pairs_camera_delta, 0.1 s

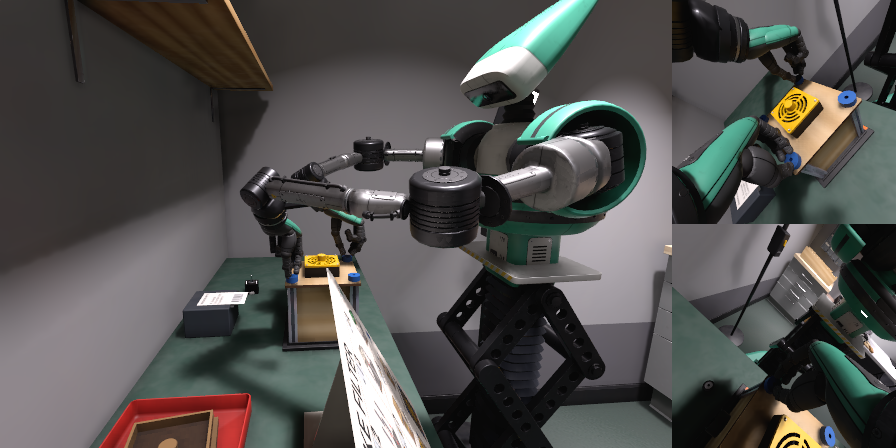R 30 68 935, 1 98 21, 97 -7 25, 8, tips 15 35 124, 24 59 125, 6 58 126, -10 40 66, -21 39 60. L -101 103 791, 0 98 21, -20 21 -96, 7, tips 14 -36 124, 24 -60 126, 6 -56 125, -10 -40 66, -22 -39 59. Base. Camera 450, 0 -98 -21

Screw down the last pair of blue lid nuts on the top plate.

R: position x=-2 y=+10 z=+3 rotation rx=+1.0 ry=-10.6 rz=-2.2 grip=-1 thumb thumb_x=+0 thumb_y=+0 thumb_z=+0 index index_x=+0 index_y=+0 index_z=+0 middle middle_x=+0 middle_y=+0 middle_z=+0 ring ring_x=+0 ring_y=+0 ring_z=+0 little little_x=+0 little_y=+0 little_z=+0 | L: position x=+1 y=-1 z=-2 rotation rx=-0.6 ry=+11.4 rz=+2.1 grip=+3 thumb thumb_x=+1 thumb_y=+1 thumb_z=+0 index index_x=+0 index_y=+4 index_z=-1 middle middle_x=+1 middle_y=-7 middle_z=+4 ring ring_x=+0 ring_y=+0 ring_z=+0 little little_x=+0 little_y=+0 little_z=+0 | base forward=+0 left=+0 turn_left=+0.0
